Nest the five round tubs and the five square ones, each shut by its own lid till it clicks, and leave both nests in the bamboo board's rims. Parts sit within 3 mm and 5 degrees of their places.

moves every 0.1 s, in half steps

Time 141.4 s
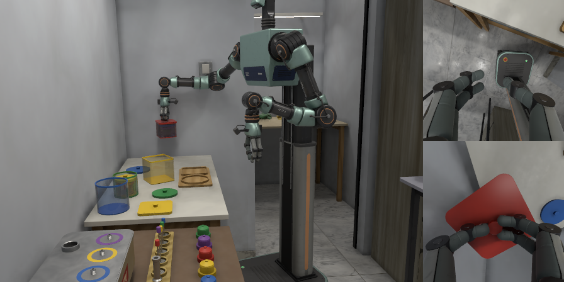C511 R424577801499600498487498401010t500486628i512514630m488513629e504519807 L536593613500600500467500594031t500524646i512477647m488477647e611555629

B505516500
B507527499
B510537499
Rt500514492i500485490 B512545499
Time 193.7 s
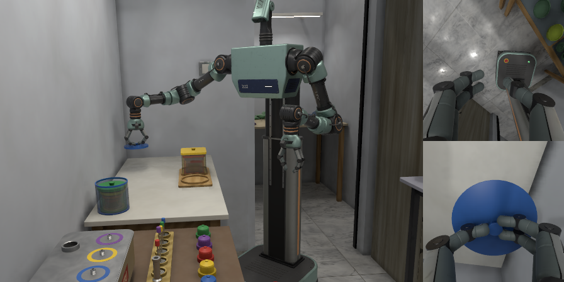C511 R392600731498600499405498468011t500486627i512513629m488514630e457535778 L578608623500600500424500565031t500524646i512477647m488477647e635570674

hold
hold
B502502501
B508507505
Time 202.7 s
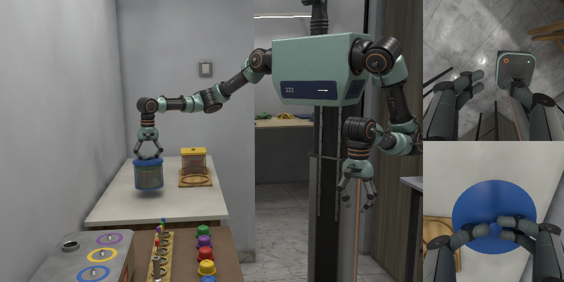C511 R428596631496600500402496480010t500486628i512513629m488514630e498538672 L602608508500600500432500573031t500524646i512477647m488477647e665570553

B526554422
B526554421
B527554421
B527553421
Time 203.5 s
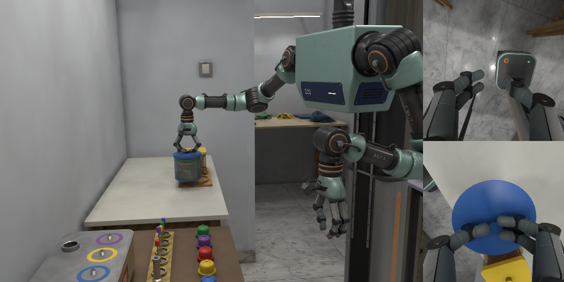C511 R468596657497600502404496527010t500486628i512513629m488514630e549538662 L568608469500600500473500596031t500524646i512477647m488477647e643570480

B519540441
B517537446
R502498502 B514531454
B512526462
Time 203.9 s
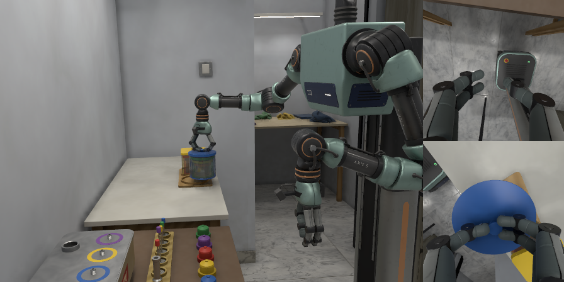C511 R485597662497600503409496542010t500486628i512513629m488514630e566538654 L551608460500600500489500599031t500524646i512477647m488477647e628570459

B508520472
B506514480
B503507490
hold
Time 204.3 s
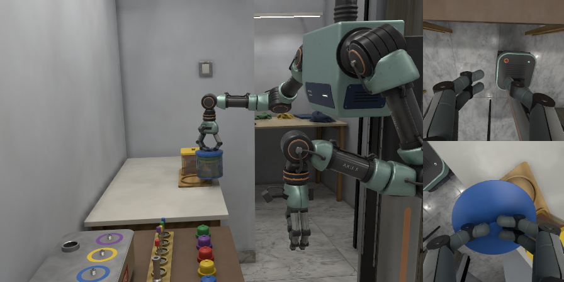C511 R491596663497600503412496548010t500486628i512513629m488514630e572538650 L545608457500600500496500600031t500524646i512477647m488477647e621570451

hold
hold
hold
hold
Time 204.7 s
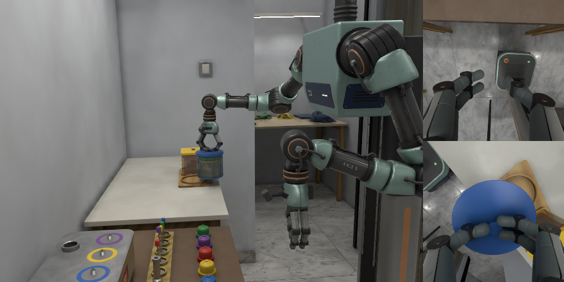C511 R491597664498600503412496548010t500486628i512513629m488514630e571538650 L545608457500600500496500600031t500524646i512477647m488477647e622570451

hold
R503494490500496500500
R502494484500494500500
R503496488
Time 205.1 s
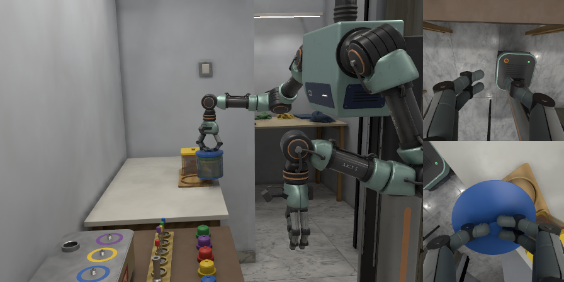C511 R491597662498600503411497546010t500486628i512513629m488514630e572538649 L545608457500600500496500600031t500524646i512477647m488477647e621570451

hold
hold
hold
R502494498
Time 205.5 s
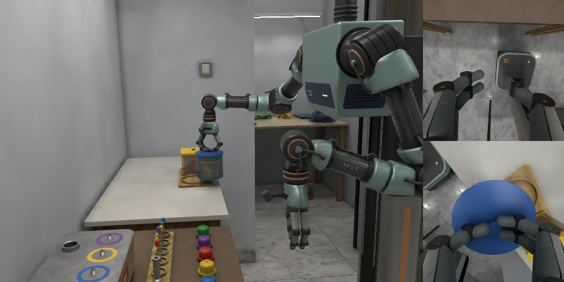C511 R491597662498600503411497546010t500486628i512513629m488514630e572538649 L545608457500600500496500600031t500524646i512477647m488477647e621570451

hold
R502492498
hold
hold
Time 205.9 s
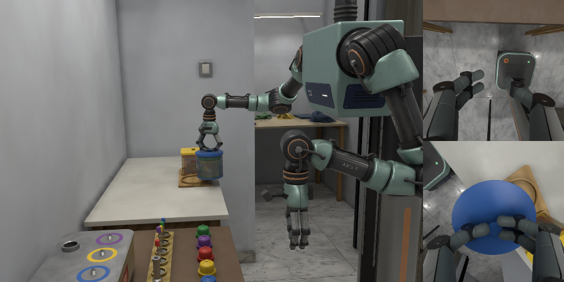C511 R491596662498600503411497546010t500486628i512513629m488514630e572538649 L545608457500600500496500600031t500524646i512477647m488477647e621570451

hold
R492496503
R483500508
R469502514
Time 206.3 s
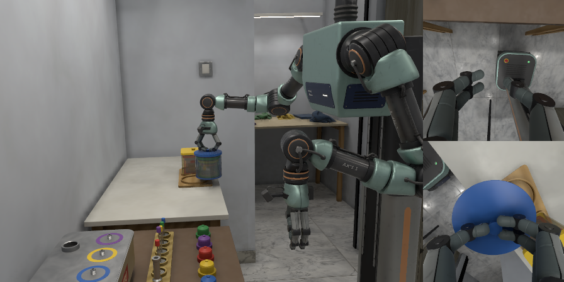C511 R489597663498600503411497546010t500486628i512513629m488514630e569540647 L545608457500600500496500600031t500524646i512477647m488477647e621570451

R458504519
R452504521
R454504521
R464502516
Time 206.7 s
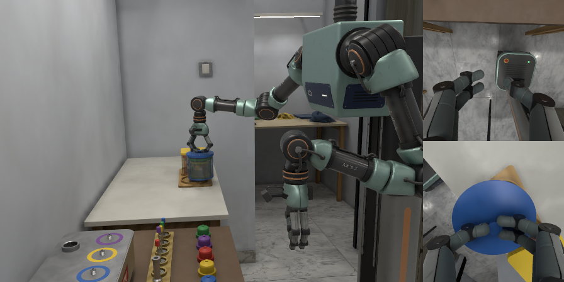C511 R479599668498600502411497546010t500486628i512513629m488514630e555543640 L545608457500600500496500600031t500524646i512477647m488477647e621570451

R475500511
R481498510
R485498508
R490496503
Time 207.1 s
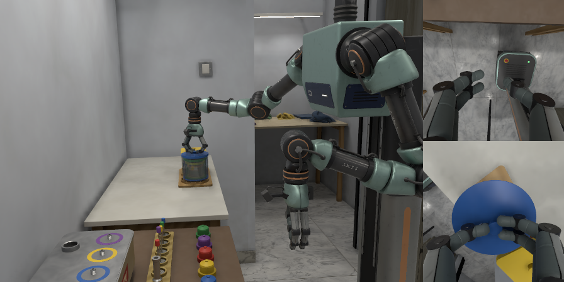C511 R473600671498600502411497546010t500486628i512513629m488514630e547541636 L545608457500600500496500600031t500524646i512477647m488477647e622570451

hold
hold
hold
hold
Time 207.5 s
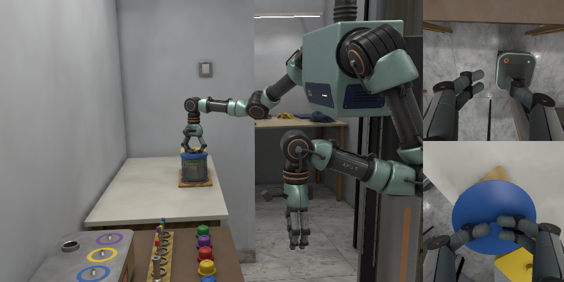C511 R473600671498600503411497546010t500486628i512513629m488514630e547541636 L545608457500600500496500600031t500524646i512477647m488477647e622570451

hold
hold
R502496498500500502500
R502498498
R504502498
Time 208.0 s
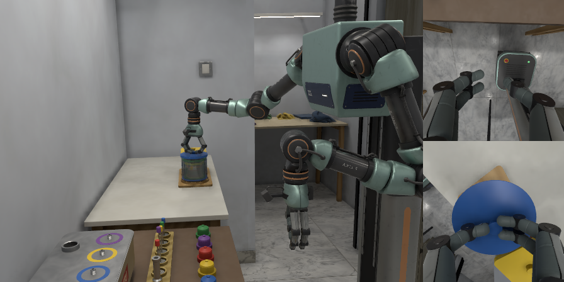C511 R473601671497600503411496546010t500486628i512513629m488514630e547541636 L545608457500600500496500600031t500524646i512477647m488477647e622570451

R504506498
R504508498
R502506498
R502504498
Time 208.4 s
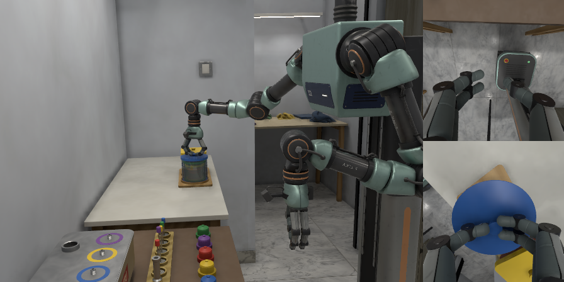C511 R473603671497600503411496546010t500486628i512513629m488514630e547542635 L545608457500600500496500600031t500524646i512477647m488477647e622570451

R502504498
R502502498
hold
hold
R502496498
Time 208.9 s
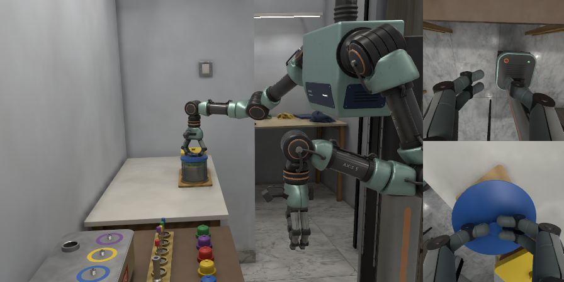C511 R473604671497600503411496546010t500486628i512513629m488514630e546542635 L545608457500600500496500600031t500524646i512477647m488477647e622570451

R504490498
R504490500
hold
R504498500
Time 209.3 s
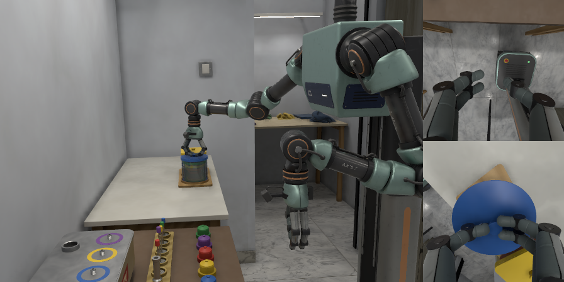C511 R473604671497600503411496546010t500486628i512513629m488514630e547542635 L545608457500600500496500600031t500524646i512477647m488477647e622570451

R504502498
hold
R504500498
hold
hold
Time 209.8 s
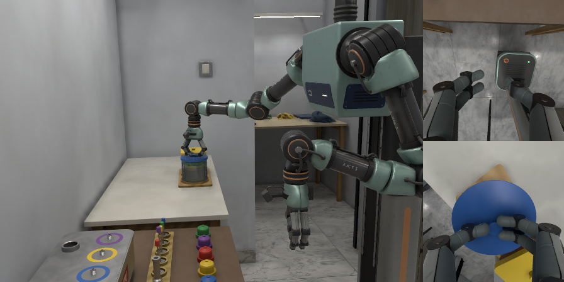C511 R473604671497600503411496546011t500486628i512513630m488515630e547542635 L545608457500600500496500600031t500524646i512477647m488477647e622570451

Rt500511493i500490494m500489493
R504498498t500504498i500496498m500496498
R504496498t500499500i500501500m500501500
Rt500498500i500502500m500502500
R502494498t500497500i500502500m500502500
R502488498t500496500i500503499m500503499
R502472498t500488501i500512500m500512500
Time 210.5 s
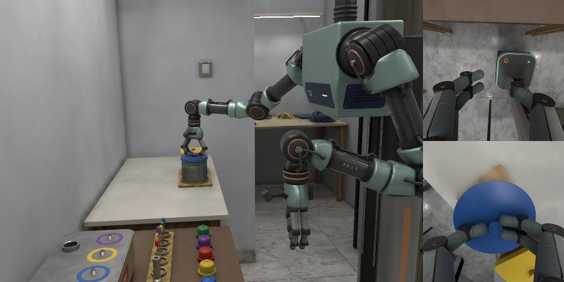C511 R473603671497600503411496546018t500482628i512517630m488518630e547542635 L545608457500600500496500600031t500524646i512477647m488477647e622570451

R504456498t500483504i500521506m500521506
R511450487t500482509i500519509m500518509
R521450475
R539466453i500504503m500503503
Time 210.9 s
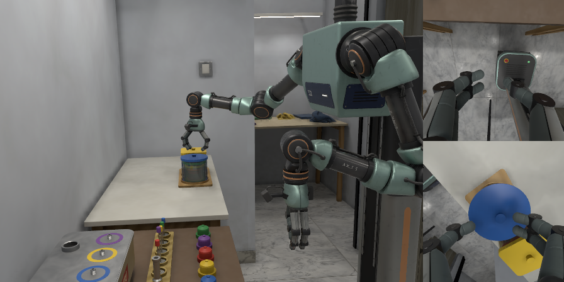C511 R475594668497600503411496546058t500463636i512537638m488538638e552541639 L545608457500600500496500600031t500524646i512477647m488477647e622570451

R553484434498500498500t500498501
R562496423
R567502418
R567506416
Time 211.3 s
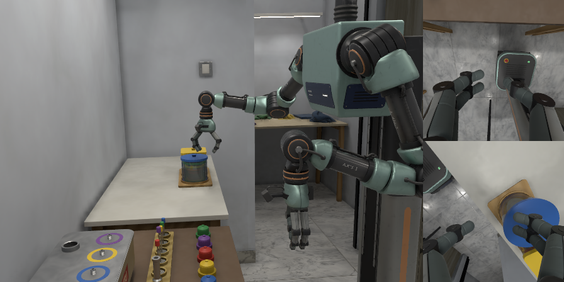C511 R490593650497600503411496545060t500461638i512538639m488538639e568542646 L545608457500600500496500600031t500524646i512477647m488477647e621570451

R565510418
R563514420496500498500
R562516421
R563518420
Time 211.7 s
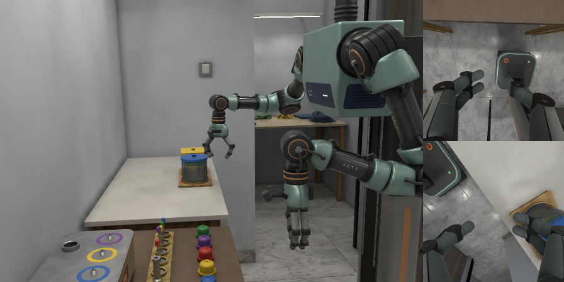C511 R503596632498600502411497545060t500461637i512538639m488538639e580539650 L545608457500600500496500600031t500524646i512477647m488477647e621570451

R565518418
R563518420498500498500
R563518420
R563518418
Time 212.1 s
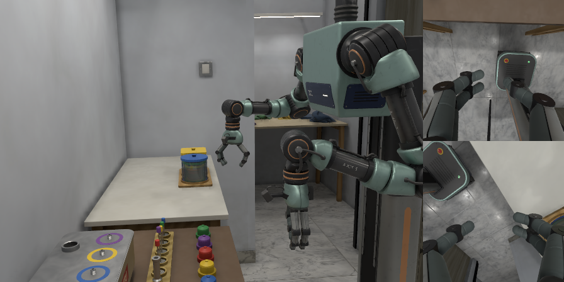C511 R517601615498600501411498545060t500461637i512538639m488538639e589544647 L545608457500600500496500600031t500524646i512477647m488477647e621570451

R562518421
R563518420498500498500
R563518420
R558516425500500498500
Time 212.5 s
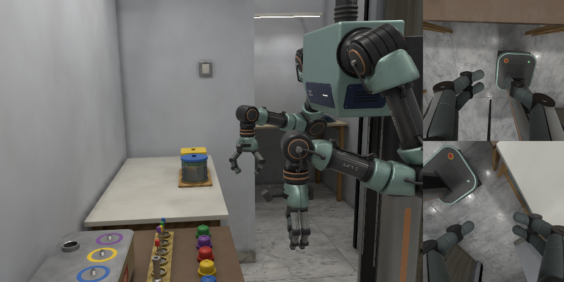C511 R530605597499600500411499546060t500461637i512538639m488538639e602560630 L545608457500600500496500600031t500524646i512477647m488477647e621570451

R554516429
R546512443
R532508462
R518506482500500498500
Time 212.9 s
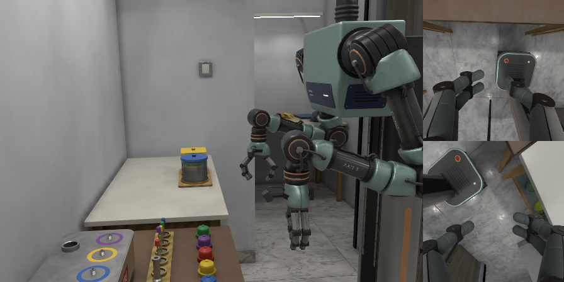C511 R539608586500600500411500546060t500461637i512538639m488538639e614569602 L545608457500600500496500600031t500524646i512477647m488477647e621570451

R506502495
hold
hold
hold
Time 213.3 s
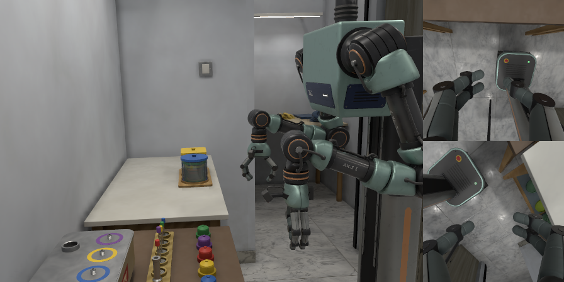C511 R539608586500600500411500546060t500461637i512538639m488538639e615570600 L545608457500600500496500600031t500524646i512477647m488477647e621570451

hold
R500500500
R498502500
hold
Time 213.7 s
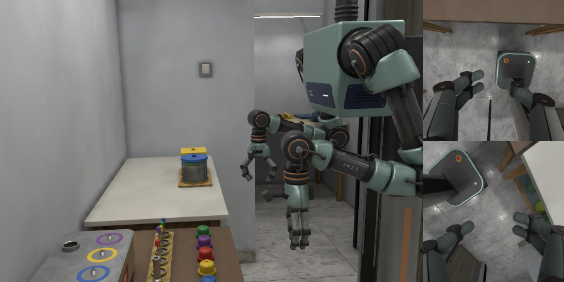C511 R539608586500600500411500546060t500461637i512538639m488538639e614570600 L545608457500600500496500600031t500524646i512477647m488477647e621570451

hold
hold
hold
hold
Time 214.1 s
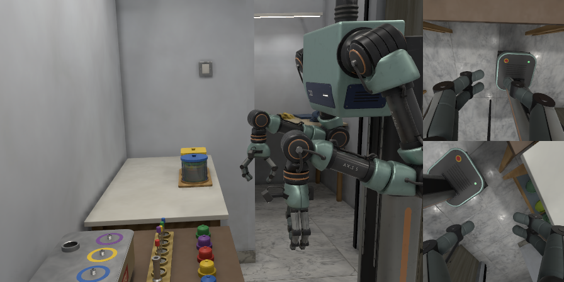C511 R539608586500600500411500546060t500461637i512538639m488538639e614570600 L545608457500600500496500600031t500524646i512477647m488477647e621570451

hold
hold
hold
